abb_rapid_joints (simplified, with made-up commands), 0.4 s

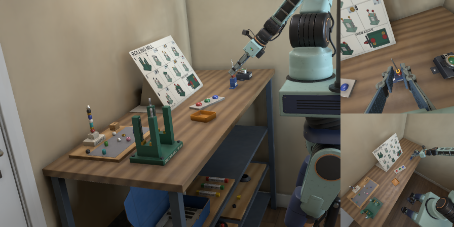R joints 96 56 42 96 23 22 88, 437 -489 84, 70 -3 -71, -4 -100 0, 22. Torso joints 428. Base. Camera -129 1299 516, 44 -84 -31, -90 -43 -12
MoveAbsJ [96.0,56.4,42.2,95.7,22.5,21.6,87.8], v10, fine, tool0;
g_MoveTo 22.0;
Set_torso [427.8];
Set_base [0.0,0.0,0.0];

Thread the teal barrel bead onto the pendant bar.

MoveAbsJ [101.2,53.8,44.5,99.3,21.4,23.0,87.5], v100, fine, tool0;
